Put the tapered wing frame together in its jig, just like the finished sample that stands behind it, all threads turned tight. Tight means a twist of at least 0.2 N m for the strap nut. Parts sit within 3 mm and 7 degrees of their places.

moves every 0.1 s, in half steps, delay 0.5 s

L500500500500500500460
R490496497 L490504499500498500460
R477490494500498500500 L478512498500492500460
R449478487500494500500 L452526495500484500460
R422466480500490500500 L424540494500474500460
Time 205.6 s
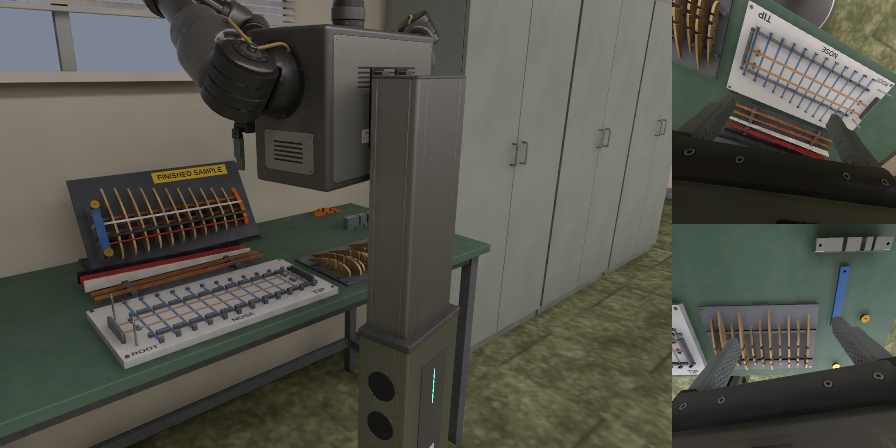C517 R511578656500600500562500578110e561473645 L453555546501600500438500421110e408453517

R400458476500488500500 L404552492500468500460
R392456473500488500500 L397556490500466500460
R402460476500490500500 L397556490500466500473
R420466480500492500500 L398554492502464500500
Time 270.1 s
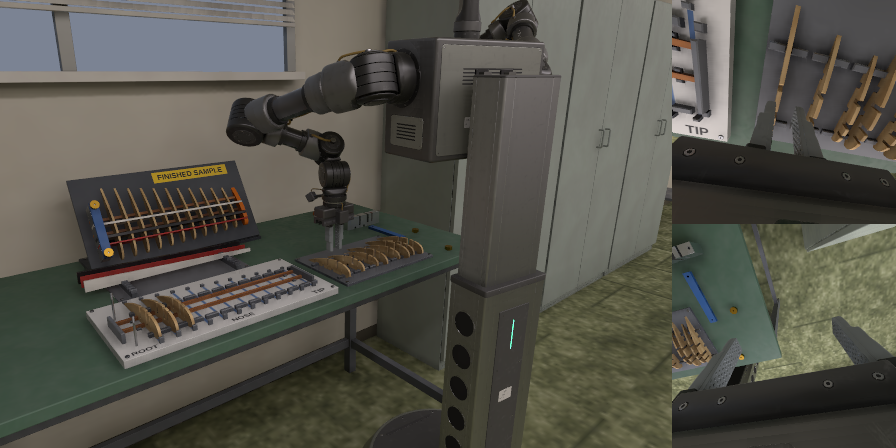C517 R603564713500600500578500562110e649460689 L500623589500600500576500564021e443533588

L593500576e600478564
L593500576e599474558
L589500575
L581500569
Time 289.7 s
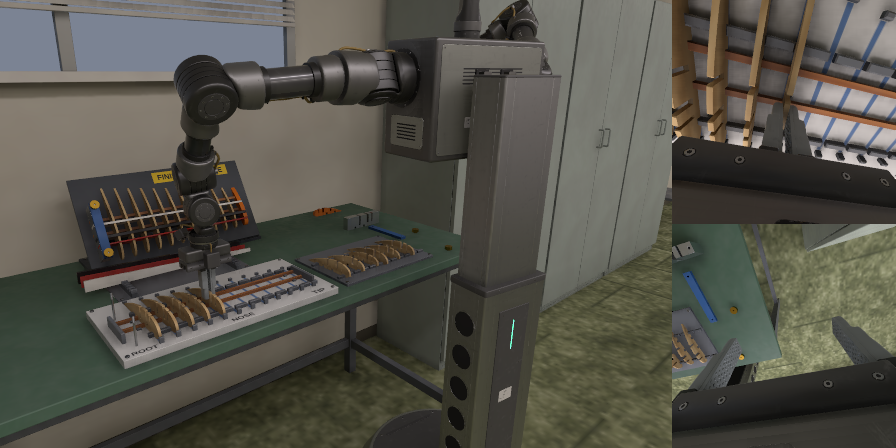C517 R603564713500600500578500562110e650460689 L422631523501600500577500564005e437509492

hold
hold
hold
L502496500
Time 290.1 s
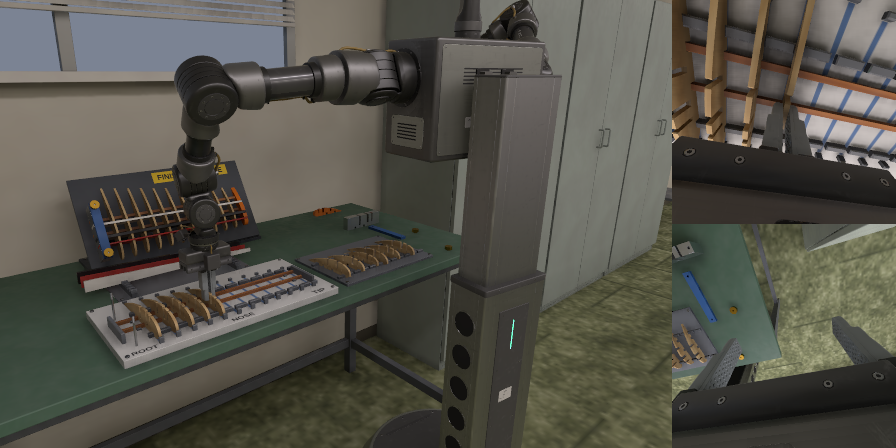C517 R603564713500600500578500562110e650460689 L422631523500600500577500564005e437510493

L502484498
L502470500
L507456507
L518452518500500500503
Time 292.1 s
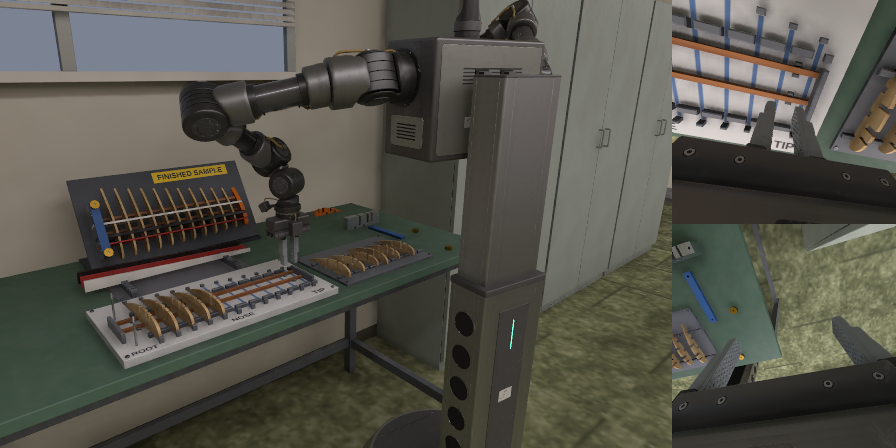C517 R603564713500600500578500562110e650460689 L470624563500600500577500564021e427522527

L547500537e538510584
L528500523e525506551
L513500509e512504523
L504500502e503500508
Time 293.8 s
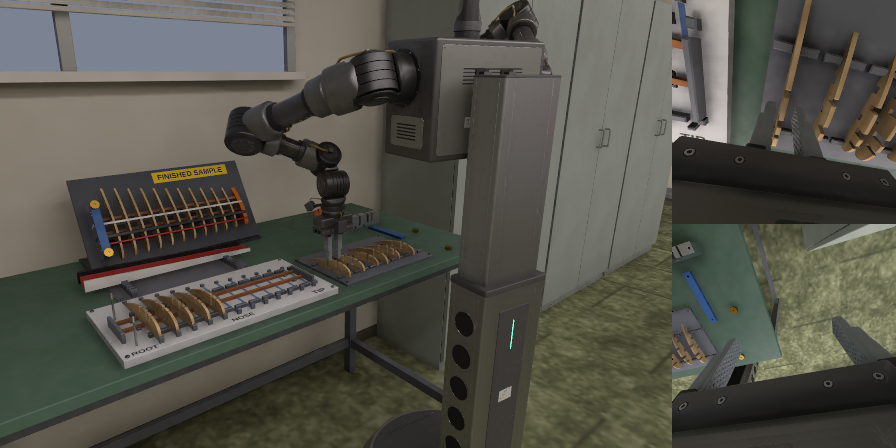C517 R603564713500600500578500562110e650460689 L497631584500600499577500564021e440539578

hold
hold
hold
hold
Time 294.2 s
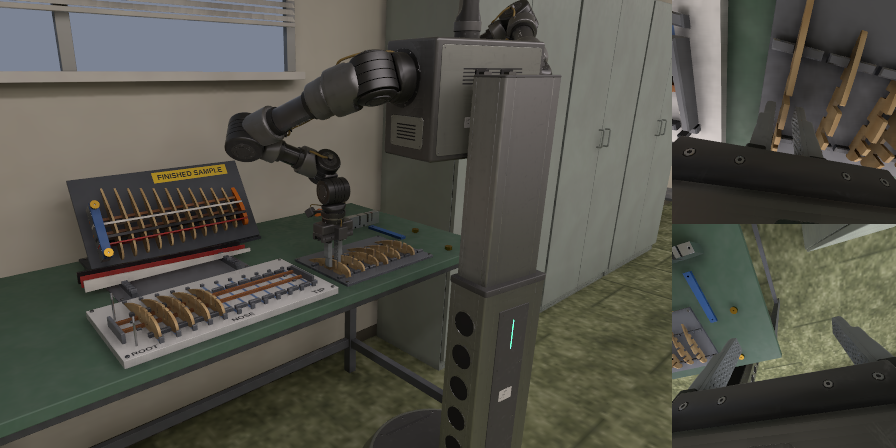C517 R603564713500600500578500562110e650460689 L497634585500600500577500564021e440542576

hold
hold
hold
L500486500
L498472498
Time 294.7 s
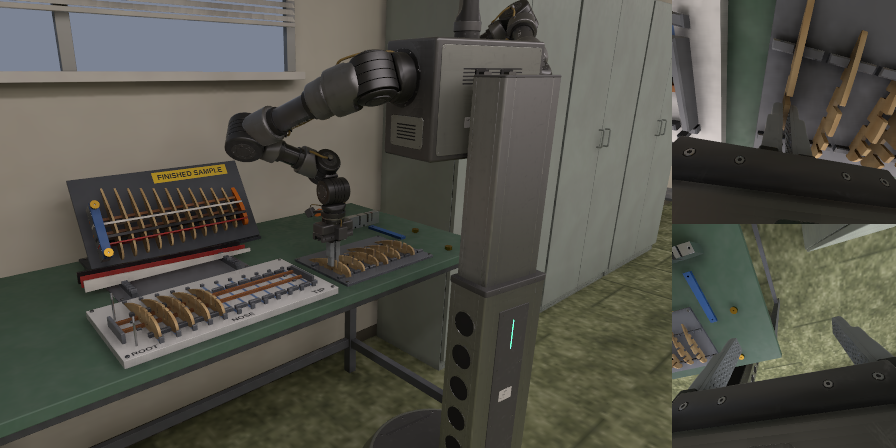C517 R603564713500600500578500562110e650460689 L497634585500600500577500564005e440542576

L487460489
L470458475
L446464454
L424476438
L413484427e448452340
L411488425e463448331
L413492427
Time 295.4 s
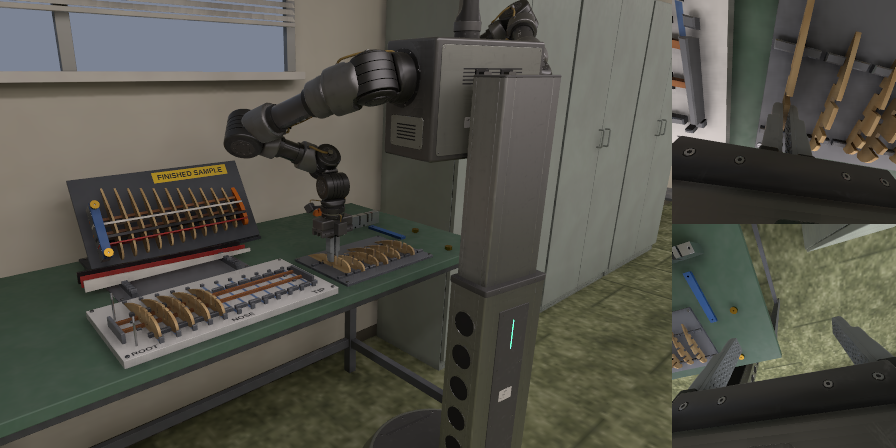C517 R603564713500600500578500562110e650460689 L496630584500600500577500564005e439539577

L415496429
L413498429
L413500427500500500500
L413500427
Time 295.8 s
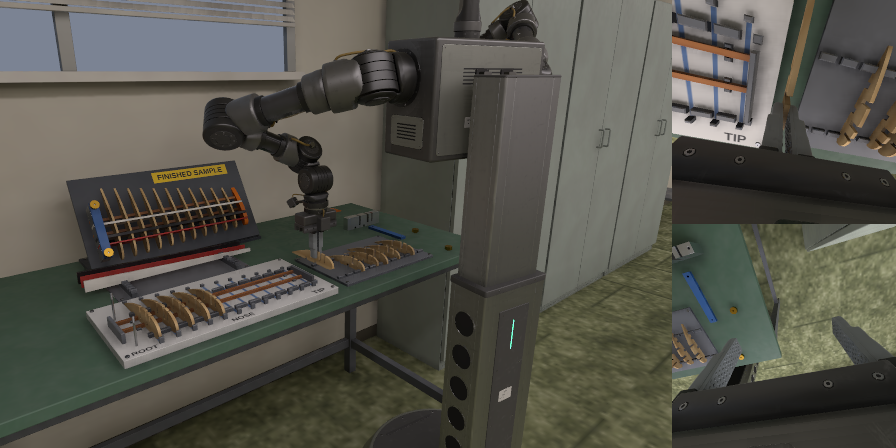C517 R603564714500600500578500562110e650460689 L483624573500600500577500564005e429530554

L411500427
L411500429
L415500429
L417498429
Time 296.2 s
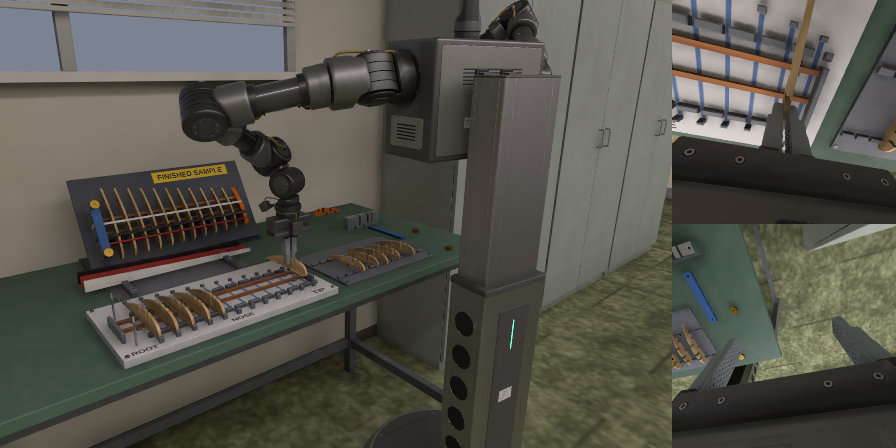C517 R603564713500600500578500562110e650460689 L466623559500600500577500564005e427521522

L418500433
L435512447
L455524463
L478528482
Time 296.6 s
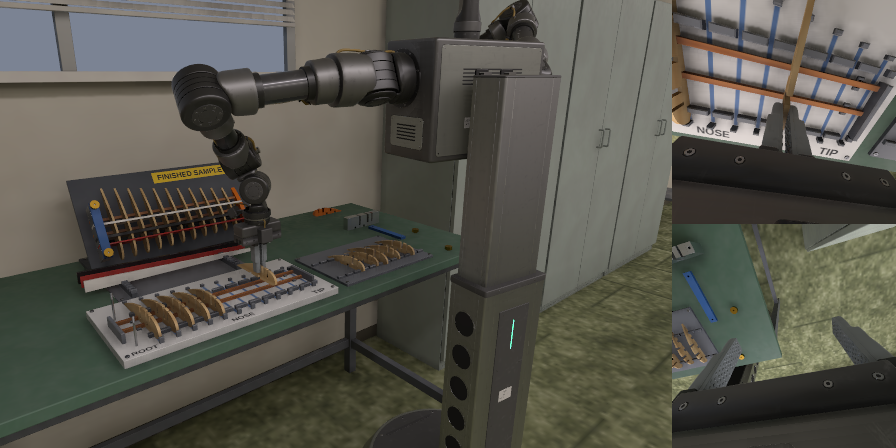C517 R603564713500600500578500562110e650460689 L448623544500600501577499564005e433512500

L492524495
L500514500
hold
hold
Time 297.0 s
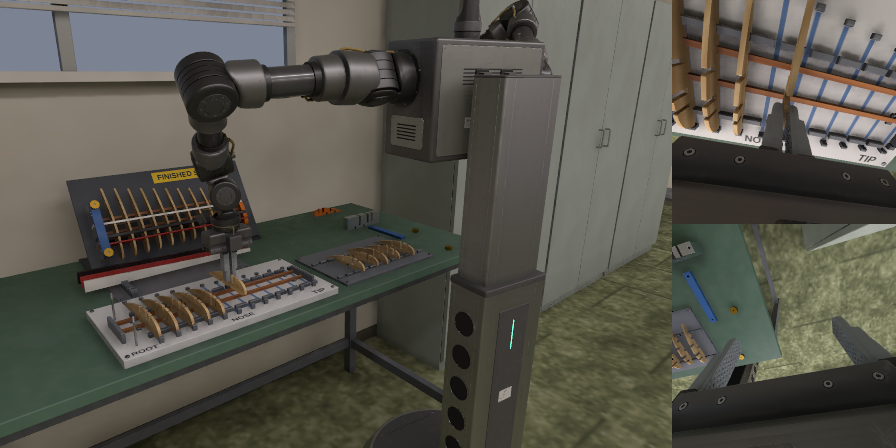C517 R603564713500600500578500562110e650460689 L432624532500600501577499564005e438508491

hold
L500504500
L502508500498500500500
L502512500
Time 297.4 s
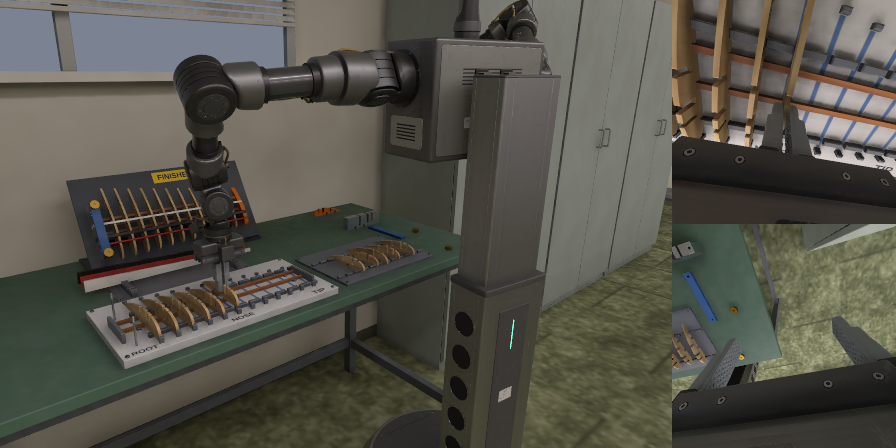C517 R603564713500600500578500562110e650460689 L429629529500600501577500564005e437509492

L502512500
L500512500
L500510500
L500506502
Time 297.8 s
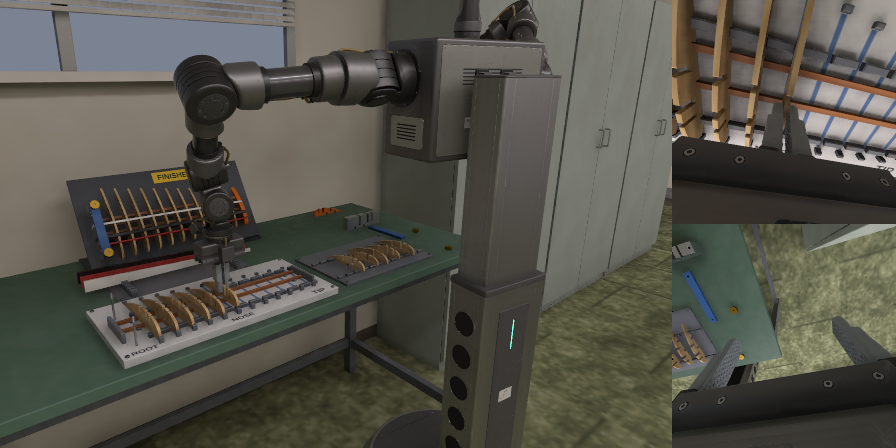C517 R603564713500600500578500562110e650460689 L429629529500600501577500564005e437509493

L500504500500500498500
hold
hold
hold
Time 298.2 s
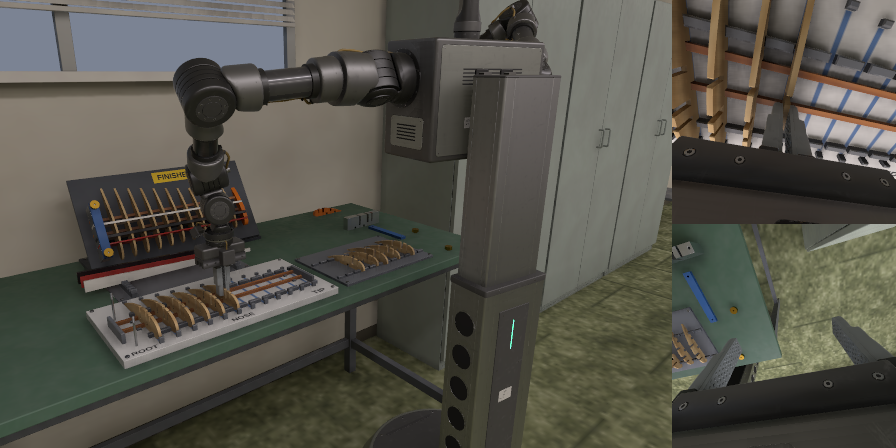C517 R603564713500600500578500562110e650460689 L429631529500600500577500564005e436511494

L500504500498500500513
hold
hold
L500502500
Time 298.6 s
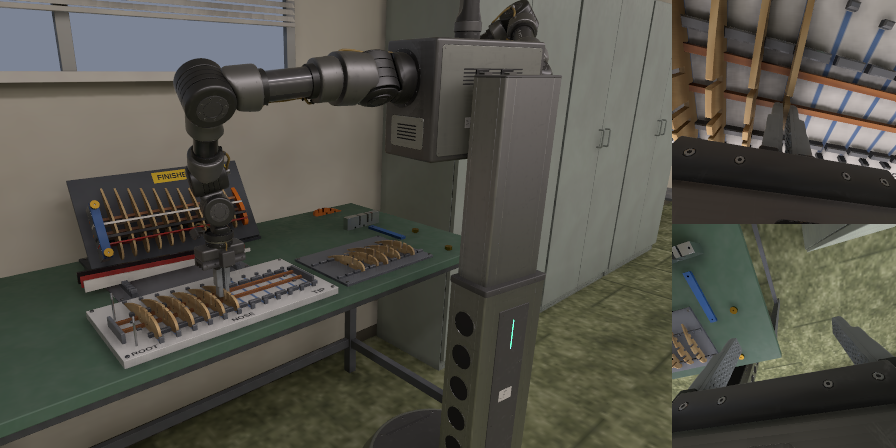C517 R603564713500600500578500562110e650460689 L429632529500600501577500564005e436511494

L500492500
L502480500
L504464502
L507450507
L526456523500500500503
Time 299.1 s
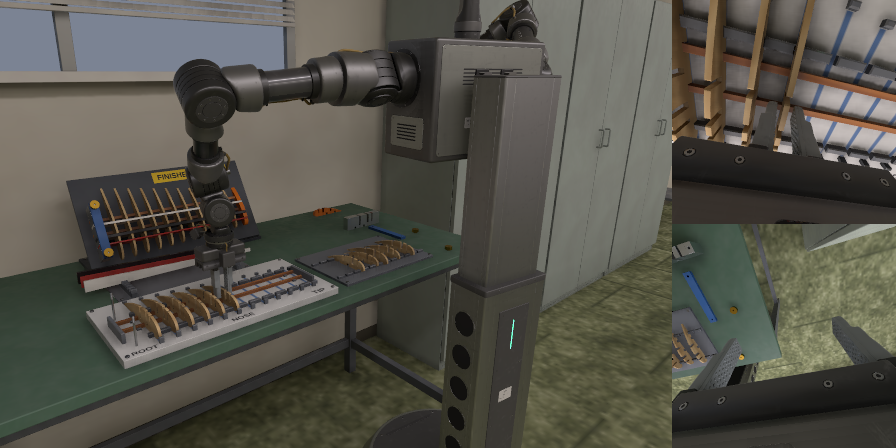C517 R603564713500600500578500562110e650460689 L429632529500600500577500564018e436511495

L556476546
L580496566
L589502575
L587502577e467532571
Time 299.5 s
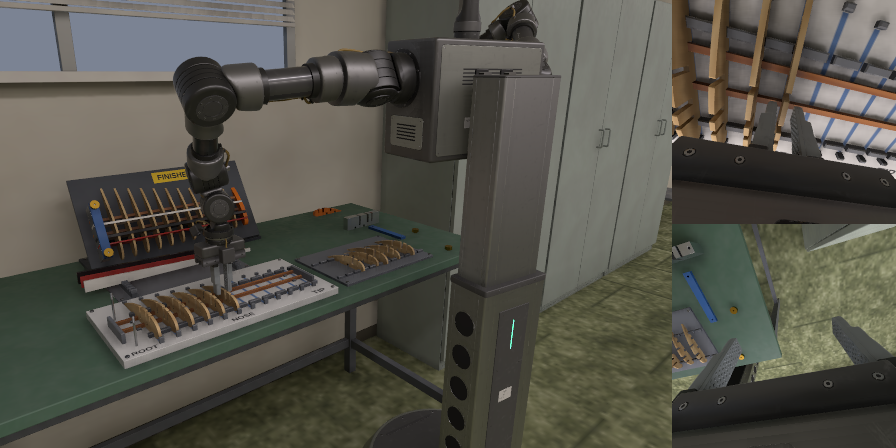C517 R603564713500600500578500562110e650460689 L430629529500600500577500564018e437509493

L587500575e465532587
L587500575e466536601
L587502573e470542614
L587502573e477544630
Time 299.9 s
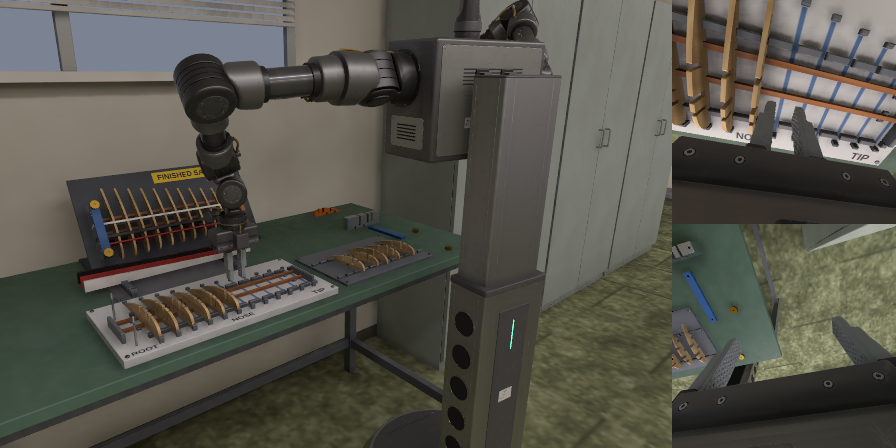C517 R603564713500600500578500562110e650460689 L439623537500600500577500564021e436509494

L587502573
L589500575
L589500575502500500500
L589500575
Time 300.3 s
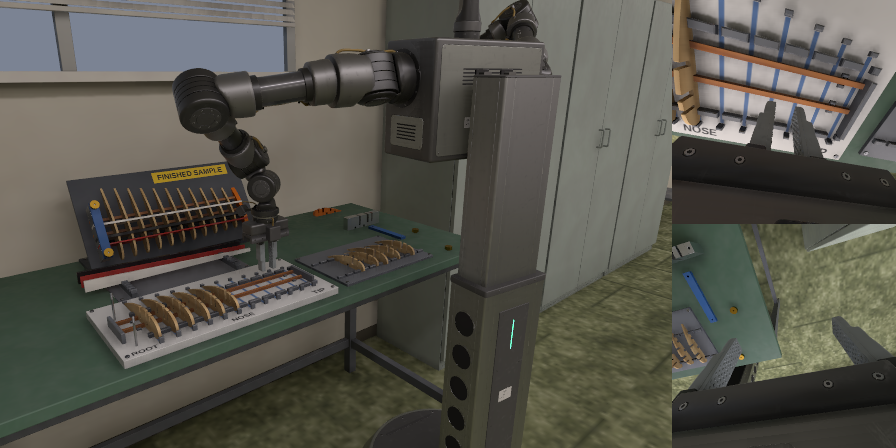C517 R603564713500600500578500562110e650460689 L457623552500600500577500564021e430516510

L589502575e545536675
L589502575e559524675
L587502573
L589500573
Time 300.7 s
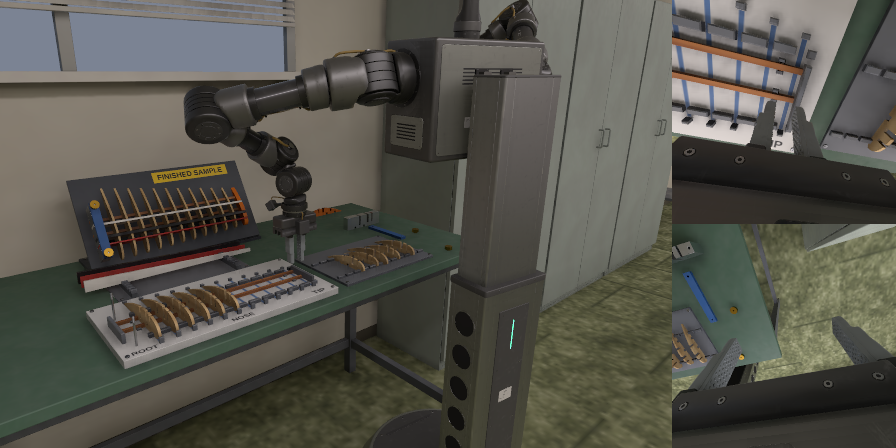C517 R603564713500600500578500562110e649460689 L474624567500600500577500564021e427525538

L587500573e589502636
L587500573e593486630
L585500571e592486608
L580500566e582496581
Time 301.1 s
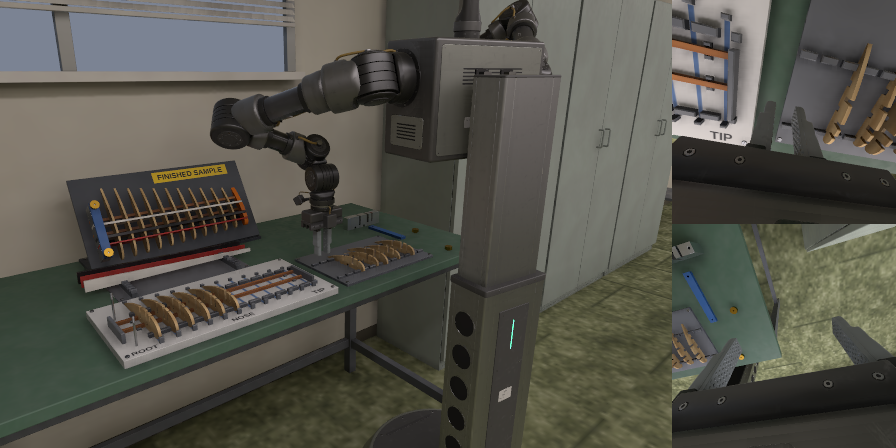C517 R603564713500600500578500562110e649460689 L492624581500600500577500564021e435533572

L569500557e569502557
L548502539e550500539
L532500525
L517500514
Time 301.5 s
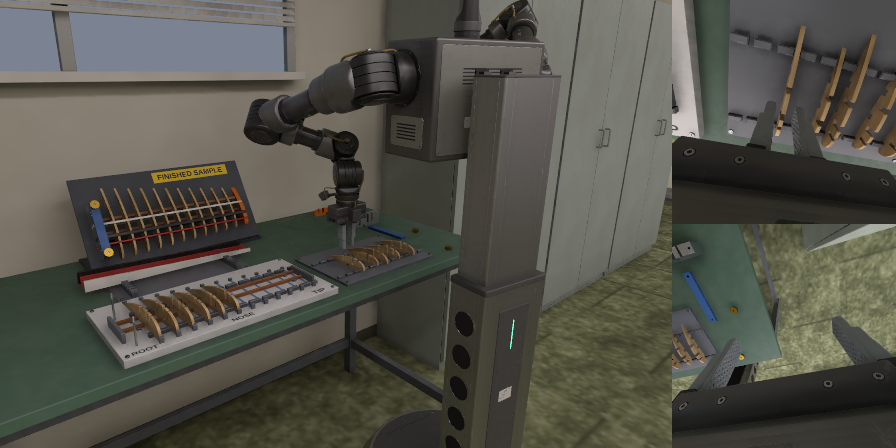C517 R603564713500600500578500562110e649460689 L509624596500600500577500564021e452534600

hold
hold
L500500500
hold
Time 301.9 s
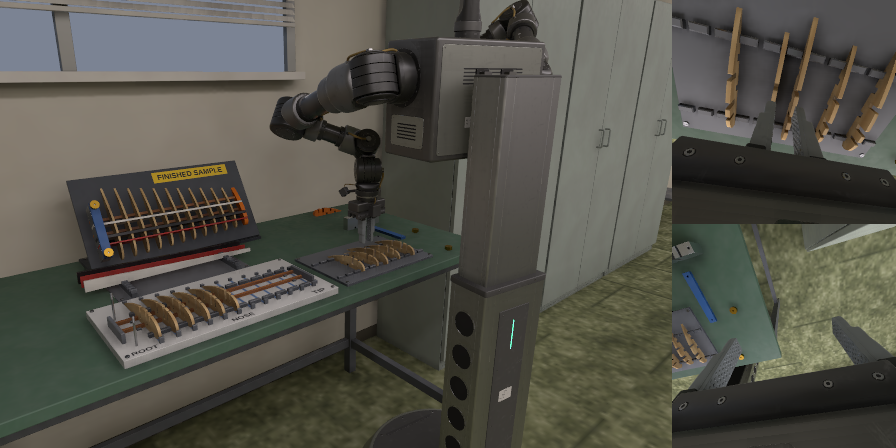C517 R603564714500600500578500562110e650460689 L523624608500600500577500564021e467533613

L500502500
L502512496
L503526492
L505536492
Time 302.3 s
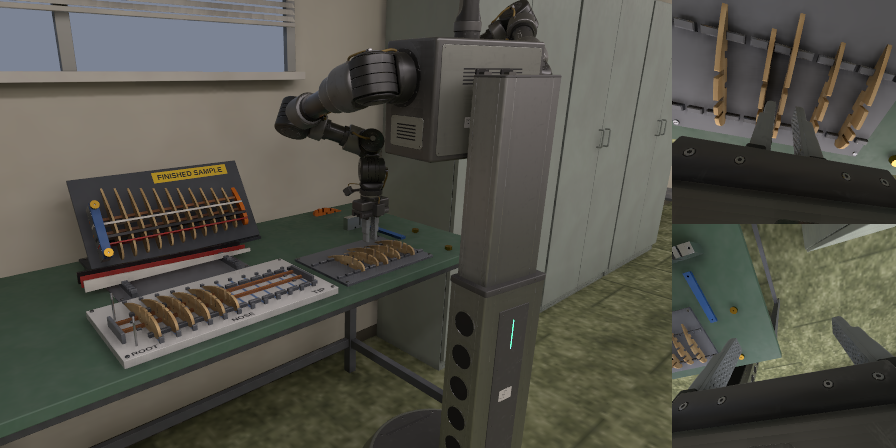C517 R603564713500600500578500562110e650460689 L525624609500600500577500564021e469533615

L502540496
L500536498
L500526500
L500514500
hold
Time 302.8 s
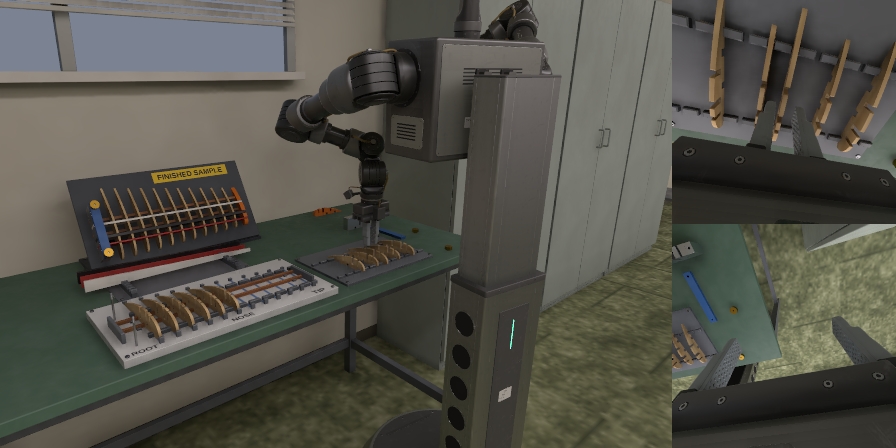C517 R603564713500600500578500562110e650460689 L526628609500600500577500564021e470535614

hold
L500498498500500500479
hold
L500500500
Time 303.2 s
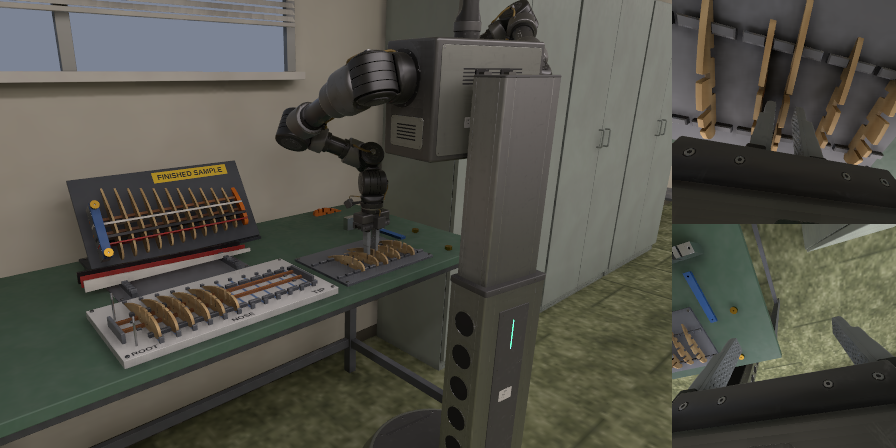C517 R603564713500600500578500562110e650460689 L526634608500600500577500564021e470541612

hold
hold
hold
hold
hold
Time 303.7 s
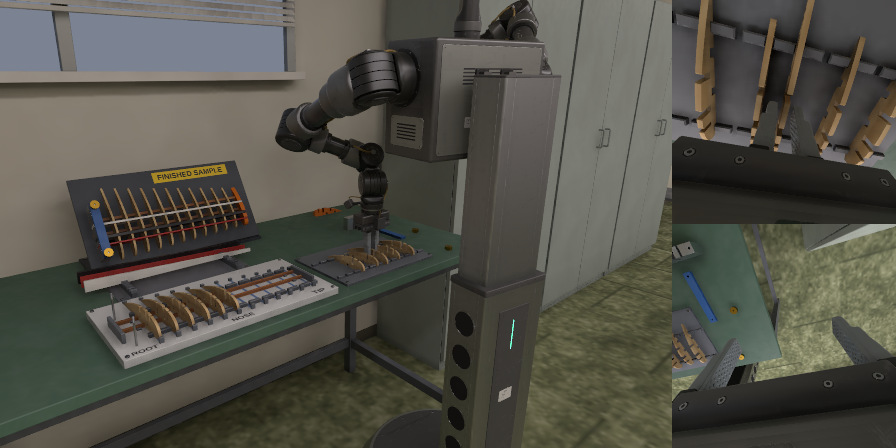C517 R603564713500600500578500562110e650460689 L526634608500600500577500564010e470541612

L500486500
L498472500
L492450495
L482440484e484438516
L454452461
L428474438
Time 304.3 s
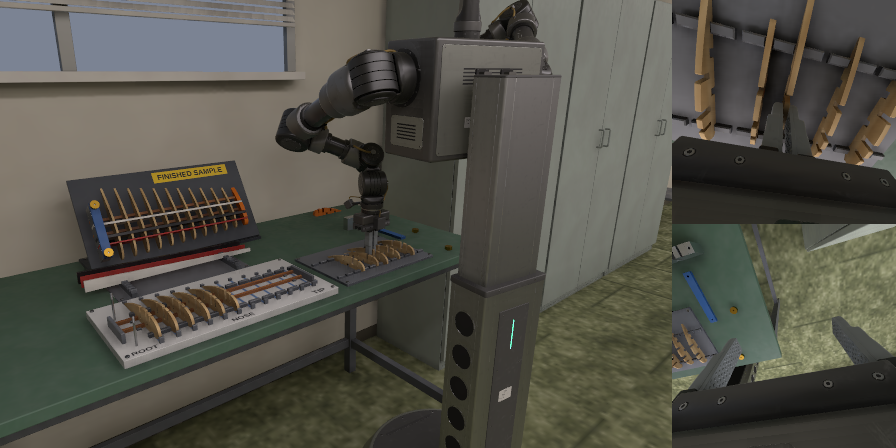C517 R603564713500600500578500562110e650460689 L526634608500600500577500564005e470541612

L411492425
L405498422
L405500422
L409500424e402488373
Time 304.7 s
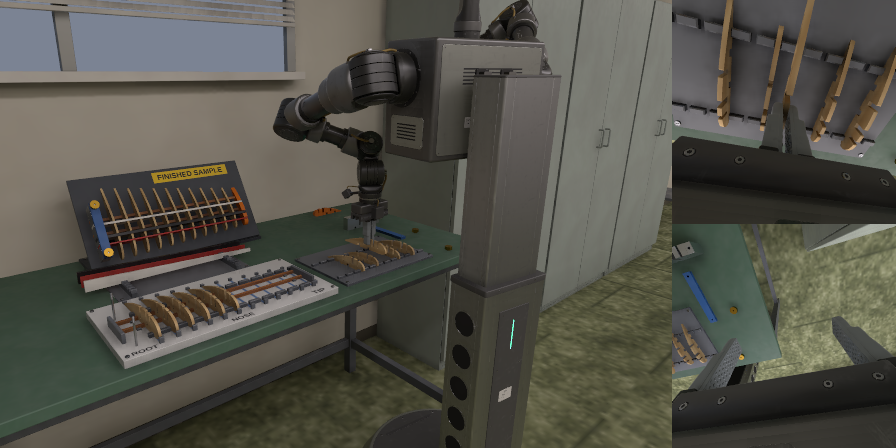C517 R603564714500600500578500562110e650460689 L523624607500600501577499564005e468534614

L409500424
L409502424
L407502422
L405502422
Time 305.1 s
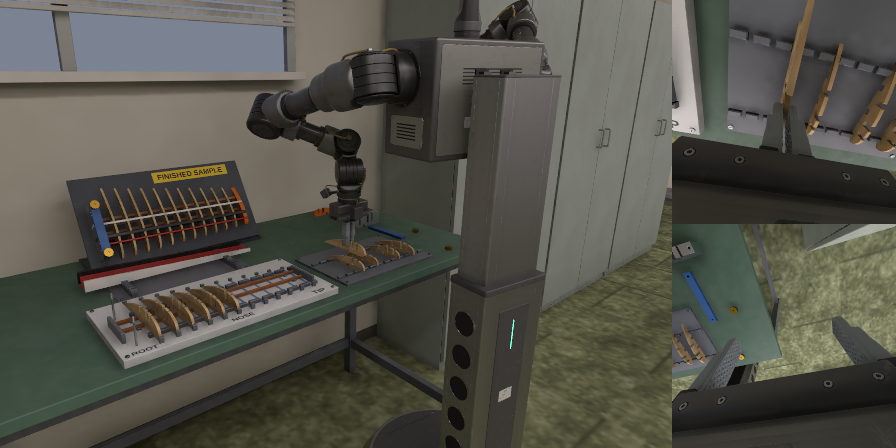C517 R603564713500600500578500562110e650460689 L506622592500600500577500564005e452531601

L407500422500500500500
L407500422
L409500424
L409502424
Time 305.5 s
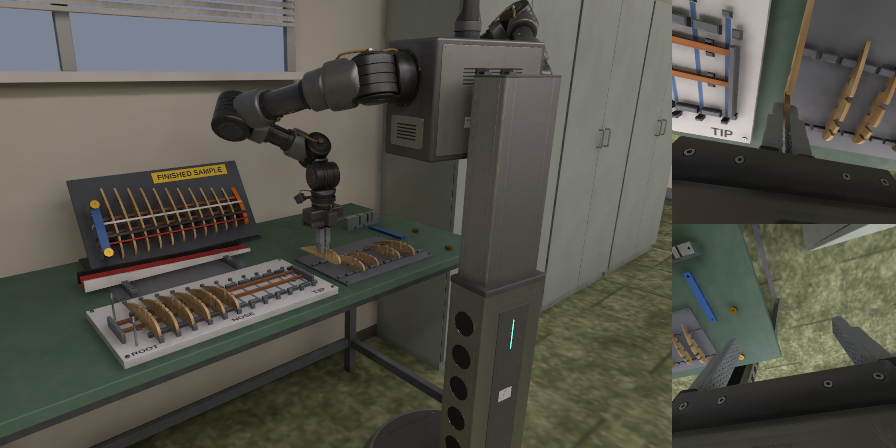C517 R603564714500600500578500562110e650460689 L488623577500600500577500564005e434528573

L409502424
L409500424500500500500
L409500424
L413502427
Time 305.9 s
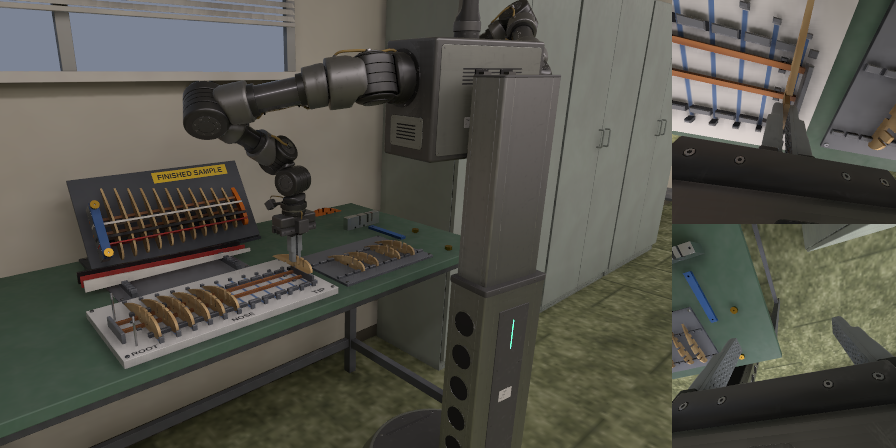C517 R603564713500600500578500562110e650460689 L469623562500600500576500564005e426522535

L428512438
L443520452
L466524474
L485524490
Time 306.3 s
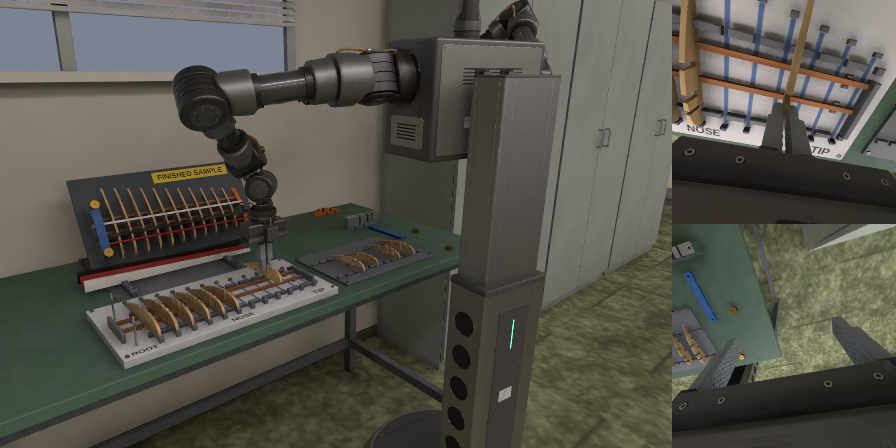C517 R603564713500600500578500562110e650460689 L451623547501600500576499564005e431514506

L498516500
hold
hold
hold
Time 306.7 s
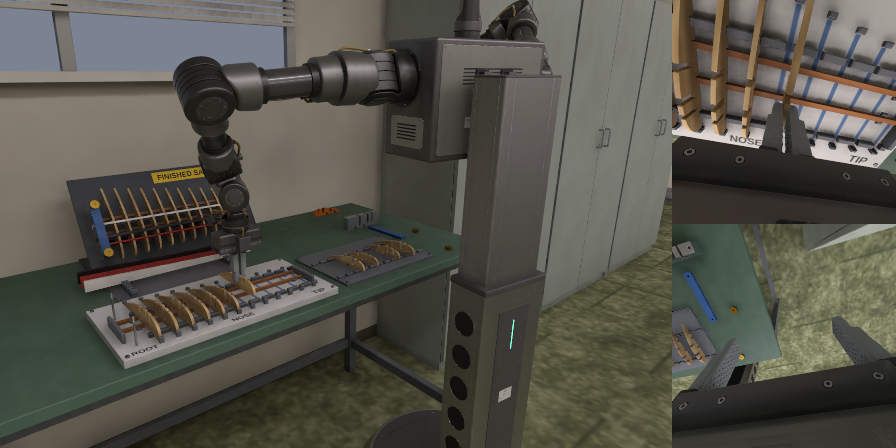C517 R603564713500600500578500562110e650460689 L437626536500600500577499564005e436510495

hold
L502500500
hold
L502504498
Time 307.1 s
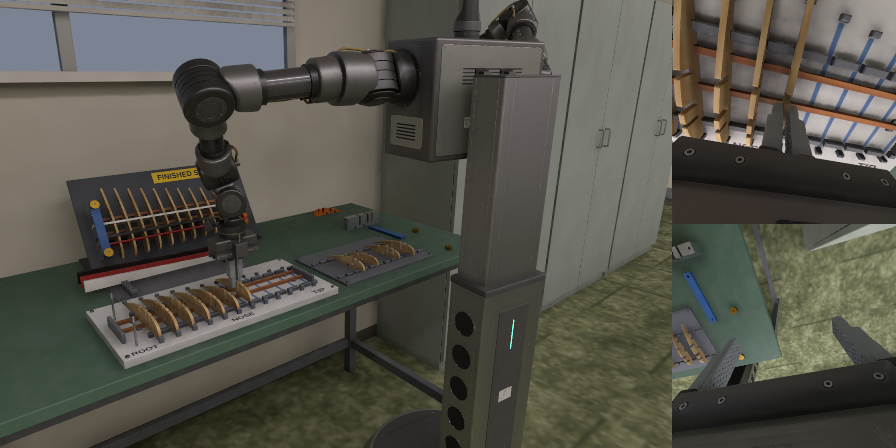C517 R603564713500600500578500562110e650460689 L436629535500600500577500564005e435511496

L502510498
L502514498
L500514500
L500512502
L500510502
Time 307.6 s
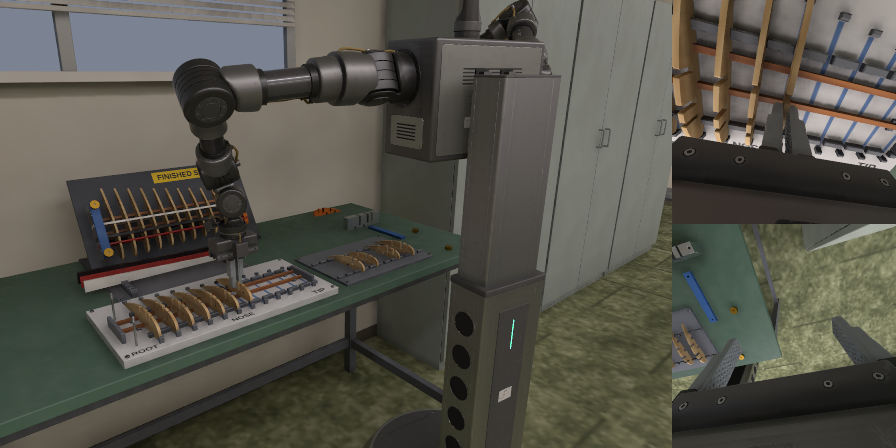C517 R603564713500600500578500562110e650460689 L436629535500600500577500564005e435511496

hold
hold
hold
hold
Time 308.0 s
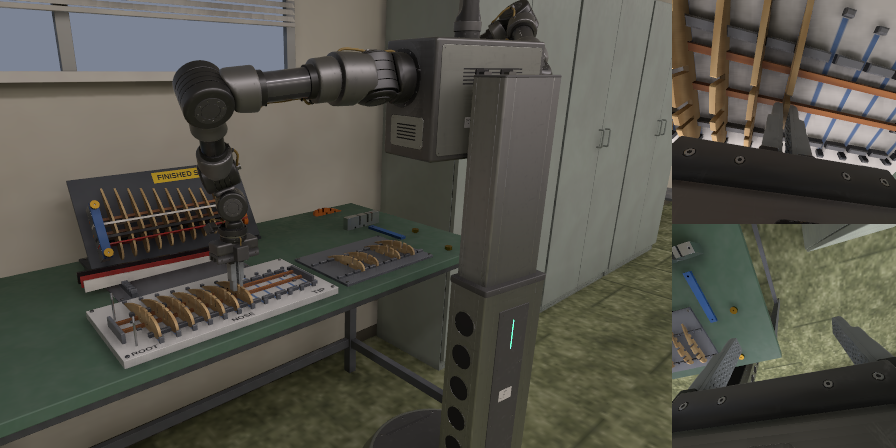C517 R603564713500600500578500562110e650460689 L437631535500600500577500564005e435512497

L500504500500500498513
hold
hold
hold
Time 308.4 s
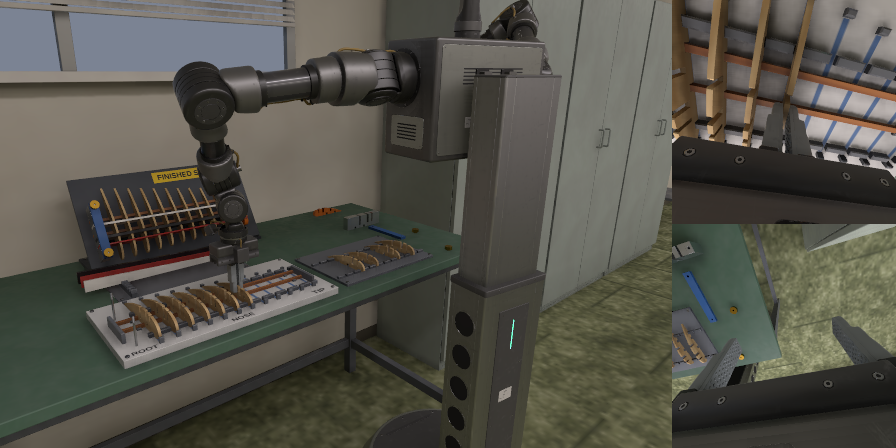C517 R603564713500600500578500562110e650460689 L437632535500600500577500564005e434512498

L500492500
L500478500
L506464503
L513454509
L533458528498500500503
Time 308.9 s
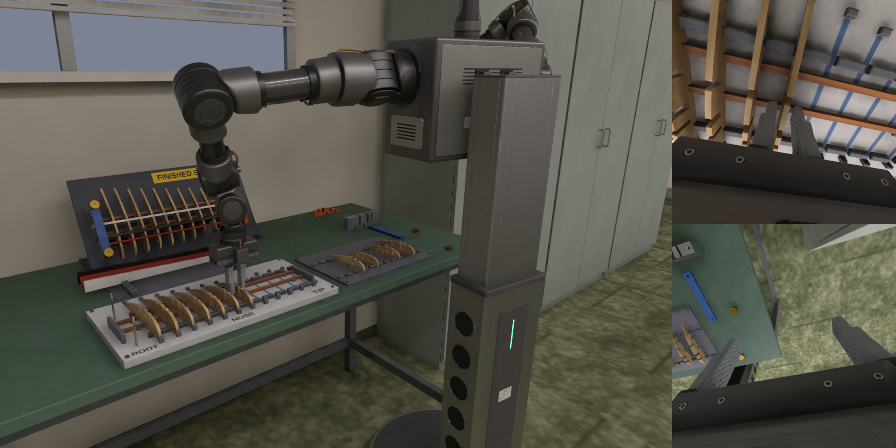C517 R603564713500600500578500562110e650460689 L437632535501600500577499564018e434512498

L563478555
L583496575
L592502580500500500500
L592502580
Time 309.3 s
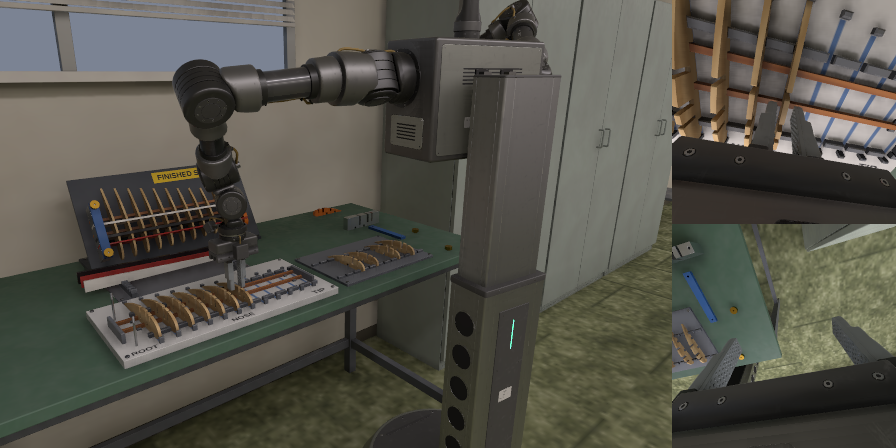C517 R603564713500600500578500562110e650460689 L437629535501600500577499564018e435511496

L593502578e470544622
L593502578e476546642
L591500578e486544657
L590500580500500500500e501546669
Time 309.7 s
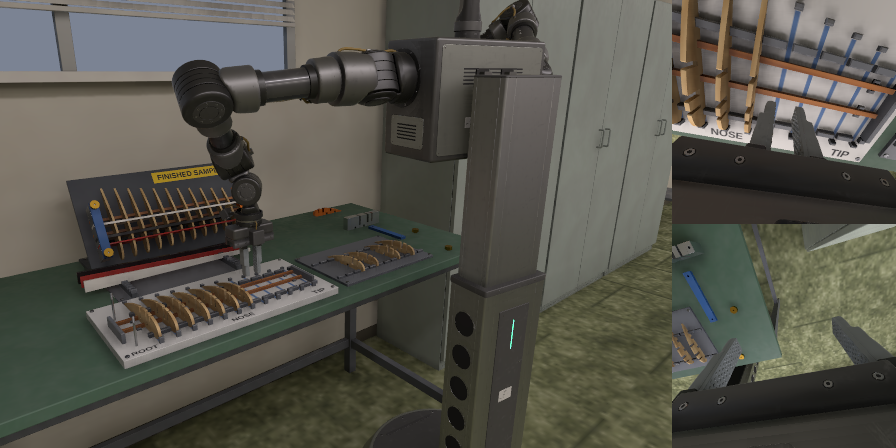C517 R603564713500600500578500562110e650460689 L448623544501600500577500564021e433512501

L592500580e518546681
L594502580e536542685
L593502578e554532682
L593500578500500500500e569526672
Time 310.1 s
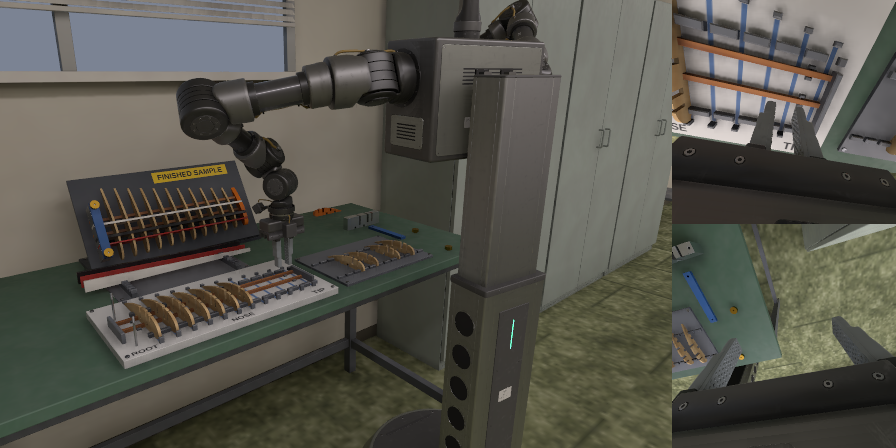C517 R603564713500600500578500562110e650460689 L466624560501600500576500565021e427521524

L593500576
L593500578
L595500578e599498637
L594500580e604482627
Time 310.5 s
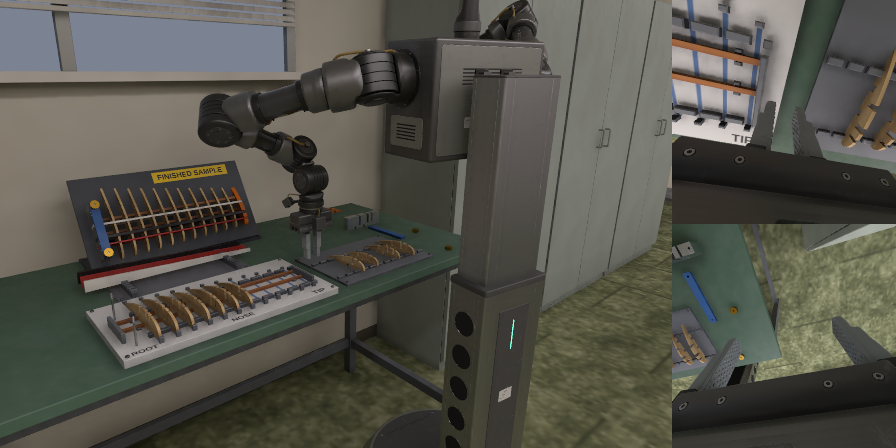C517 R603564713500600500578500562110e650460689 L485624576501600500577500564021e430530559

L593500578e604484607
L591500576e598494582
L591502576e594498568
L591500576e598486564
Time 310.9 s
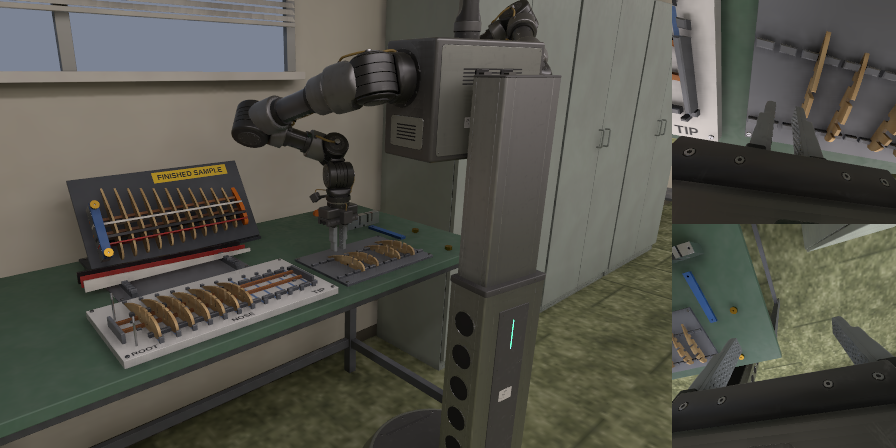C517 R603564713500600500578500562110e650460689 L503624591501600500577500564021e445535591

L591500576e600476560
L583500571e592480547
L572500562
L554500546
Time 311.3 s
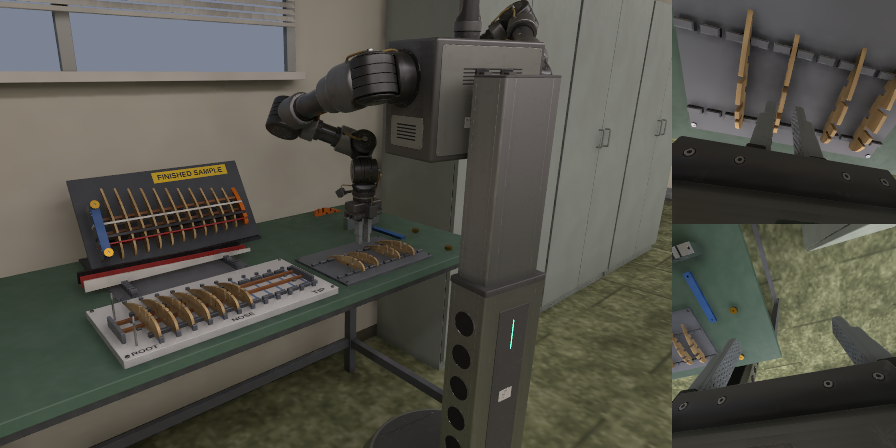C517 R603564714500600500578500562110e650460689 L522624607500600499577500564021e466532613

L537500530
L518500516
L507500507
hold
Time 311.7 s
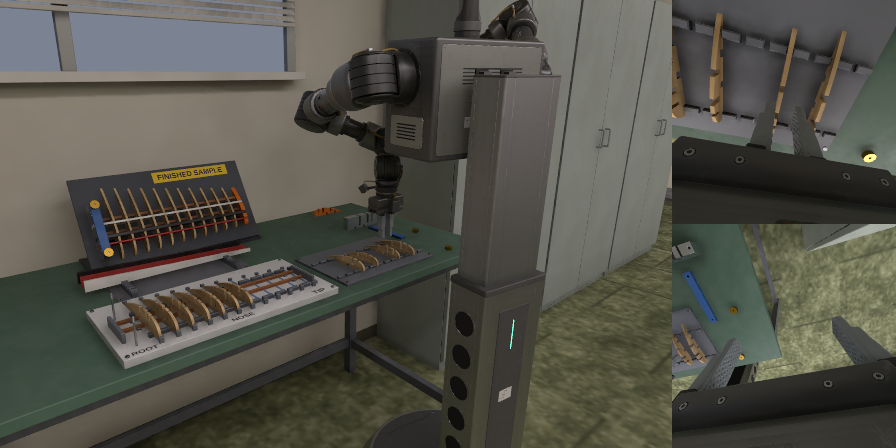C517 R603564713500600500578500562110e649460689 L540625622500600499577500564021e485529625

hold
hold
L503512494
L503526492
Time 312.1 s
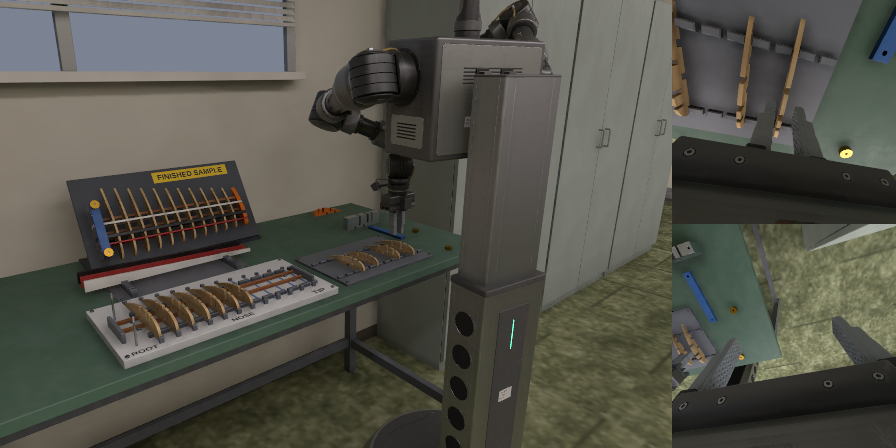C517 R603564713500600500578500562110e649460689 L548625629500600499577500564021e494529627

L503538492
L502540496
L502536496
L500526498
L500512500502500500500
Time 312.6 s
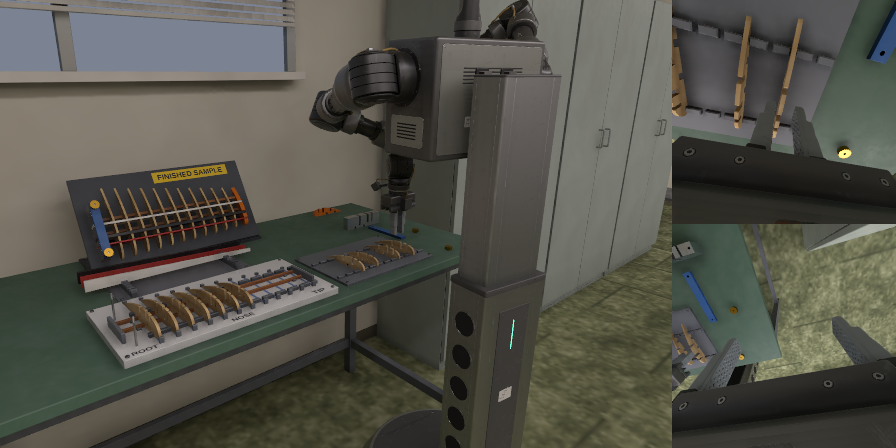C517 R603564713500600500578500562110e649460689 L548625629501600500577500564021e494530627

L500504500
hold
L500500500500500500479
hold
